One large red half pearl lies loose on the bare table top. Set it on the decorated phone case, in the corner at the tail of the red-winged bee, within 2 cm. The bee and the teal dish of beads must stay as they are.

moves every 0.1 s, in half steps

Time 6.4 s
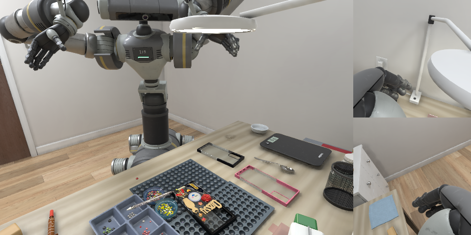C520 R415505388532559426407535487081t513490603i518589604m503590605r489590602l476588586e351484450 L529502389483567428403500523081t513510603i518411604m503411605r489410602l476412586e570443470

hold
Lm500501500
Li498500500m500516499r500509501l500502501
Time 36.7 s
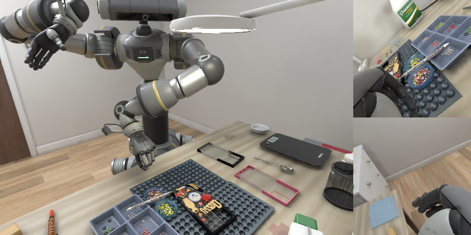C520 R415505388532559426407535487081t513490603i518589604m503590605r489590602l476588586e351485450 L477592379508599488436514575000t515469591i516454592m506464559r491466552l482466547e528519409

L584494452490500493500
L583502450489500494500i500502499m500500499r500500499
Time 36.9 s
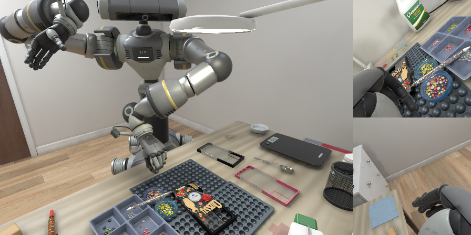C520 R415505388532559426407535487081t513490603i518589604m503590605r489590602l476588586e351485450 L486591374511598485436518575000t515469591i516454592m506464559r491466552l482466547e535517409

L578508452489500494500
L566510456492500494500
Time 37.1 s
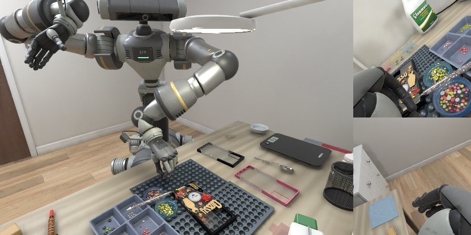C520 R415505388532559426407535487081t513490603i518589604m503590605r489590602l476588586e351485450 L495592368513597481436523574000t515469591i516454592m506463558r491466551l482466547e540516411

L551512464493500496500
L533514476
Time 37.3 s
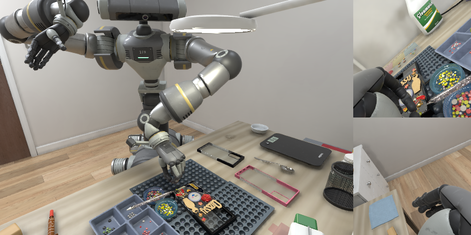C520 R415505388532559426407535487081t513490603i518589604m503590605r489590602l476588586e351485450 L499594365514597479437525573000t515469591i516454592m506463558r491466551l482466547e543515412

L519510485
L507504493499500499500
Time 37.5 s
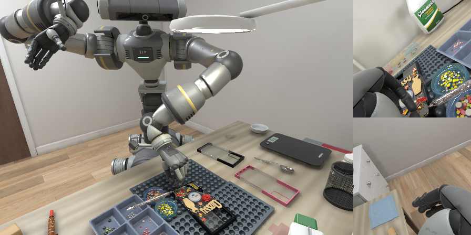C520 R415505388532559426407535487081t513490603i518589604m503590605r489590602l476588586e351485450 L501594364514597479437525573000t515469591i516454592m506463558r491466551l482466547e543516412

hold
hold
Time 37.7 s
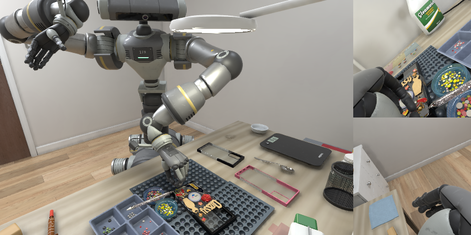C520 R415505388532559426407535487081t513490603i518589604m503590605r489590602l476588586e351485450 L501594364514597478437526573000t515469591i516454592m506463558r491466551l482466547e543516412

L500502500
L500502497
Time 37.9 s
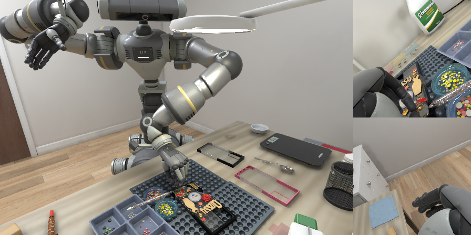C520 R415505388532559426407535487081t513490603i518589604m503590605r489590602l476588586e351485450 L501595364514597478437526573000t515469591i516454592m506463558r491466551l482466547e543516412

L499504493
L499506490
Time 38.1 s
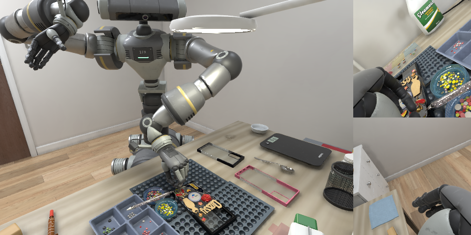C520 R415505388532559426407535487081t513490603i518589604m503590605r489590602l476588586e351485450 L501595363514597478437526573000t515469591i516454592m506463558r491466551l482466547e543516412

L500510492
L502512493
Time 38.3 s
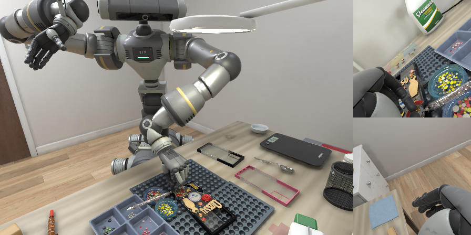C520 R415505388532559426407535487081t513490603i518589604m503590605r489590602l476588586e351485450 L501596362514597478437526573000t515469591i516454592m506463558r491466551l482466547e542517412

L500512497
L499508499
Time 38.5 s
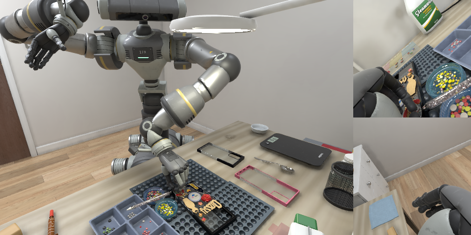C520 R415505388532559426407535487081t513490603i518589604m503590605r489590602l476588586e351485450 L501597361514597478437526573000t515469591i516454592m506463558r491466551l482466547e542518412

hold
L500502500
hold
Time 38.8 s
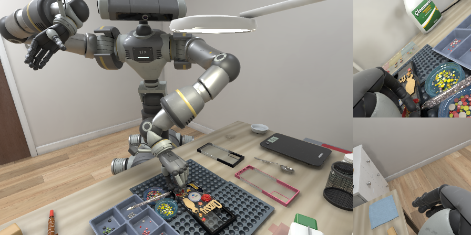C520 R415505388532559426407535487081t513490603i518589604m503590605r489590602l476588586e351485450 L501598361514597478437526573000t515469591i516454592m506463558r491466551l482466547e542518412

hold
Lt500498499
Lt500499500i500501500
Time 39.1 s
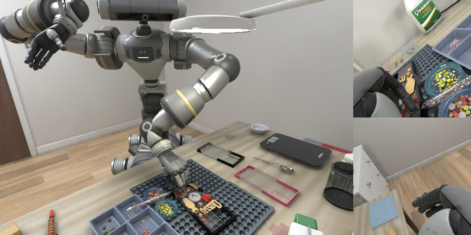C520 R415505388532559426407535487081t513490603i518589604m503590605r489590602l476588586e351485450 L501598361514597478437526573000t515469591i516454592m506463558r491466551l482466547e542518412

Lt500501500i500499500
hold
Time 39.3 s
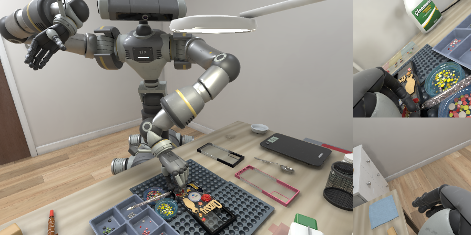C520 R415505388532559426407535487081t513490603i518589604m503590605r489590602l476588586e351485450 L501598361514597478437526573000t515469591i515454593m506463558r491466551l482466547e542518412

Lt500502500i500498500
Lt500502500i499497500m500500501r500500501
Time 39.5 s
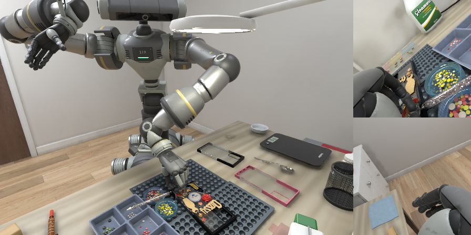C520 R415505388532559426407535487081t513490603i518589604m503590605r489590602l476588586e351485450 L501598361514597478437526573000t515470591i516453592m506463558r491466551l482466547e542518412

Li499497500m500500503r500500502l500500501
Lt500500499m500500502
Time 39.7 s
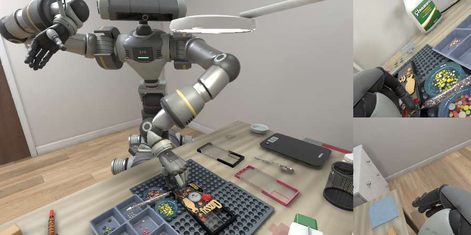C520 R415505388532559426407535487081t513490603i518589604m503590605r489590602l476588586e351485450 L501598361514597478437526573002t515472591i515451592m506464559r491466552l482466547e542518412

L500498500t500499500i500499499m500500502r500500502l500500501
L500492500m499500502l500500501
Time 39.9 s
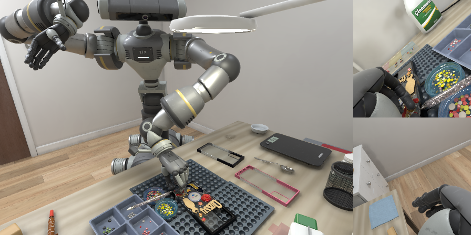C520 R415505388532559426407535487081t513490603i518589604m503590605r489590602l476588586e351485450 L501598361514597478437526573002t515471590i515450592m506464560r491466553l482466548e542518412

L500486500r500500502
L499476501499500499500l500500501
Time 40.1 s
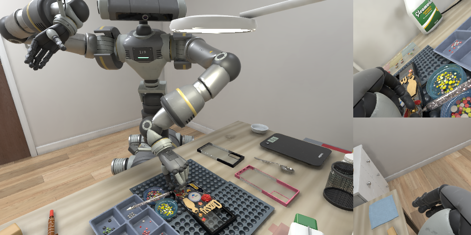C520 R415505388532559426407535487081t513490603i518589604m503590605r489590602l476588586e351485450 L501596361514597478437526573001t515471591i515450592m505464561r491466554l482466549e542517412

L497466506496500496500m500500501
L493450521493500493500
